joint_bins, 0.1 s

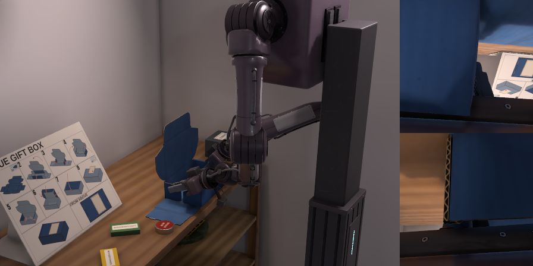R joints -23 -6 -17 87 16 -23 -11, 415 -92 825, 66 5 -75, -12 99 -4, 13. L joints -11 16 -60 75 59 -8 31, 392 117 851, 90 11 -42, -13 99 -1, 19. Torso joints 926. Base. Camera -599 1415 1642, 53 -77 -35, -82 -57 0

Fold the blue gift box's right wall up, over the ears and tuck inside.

127 129 129 129 126 128 130 28 126 131 128 138 127 120 123 60 128 128 128 128
